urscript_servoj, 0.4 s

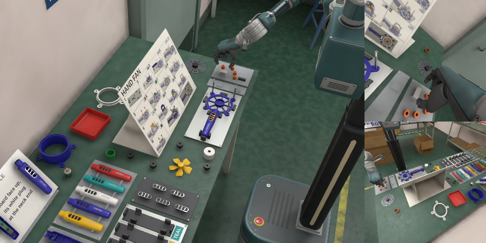R joints 69 69 -104 120 24 -53 81, 466 -232 819, 0 0 -100, 100 -3 0, 28, tips 15 17 124, 15 77 125, 6 43 74, -10 40 66, -21 39 60. Torso joints 706. Base. Camera 194 1232 1963, 20 -67 -72, -94 -34 5
servoj([1.2049, 1.2060, -1.8095, 2.0999, 0.4240, -0.9177, 1.4103])
rq_move(180)
set_thumb([0.015, 0.017, 0.124])
set_index([0.015, 0.077, 0.125])
set_middle([0.006, 0.043, 0.074])
set_ring([-0.010, 0.040, 0.066])
set_little([-0.021, 0.039, 0.060])
set_torso([0.706])
set_base([0.000, 0.000, 0.0000])

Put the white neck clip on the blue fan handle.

servoj([1.1545, 1.1715, -1.8116, 2.0512, 0.3750, -0.9033, 1.4486])
set_thumb([0.015, 0.016, 0.124])
set_middle([0.006, 0.043, 0.075])
set_ring([-0.010, 0.040, 0.067])
set_base([0.000, 0.000, -0.0002])
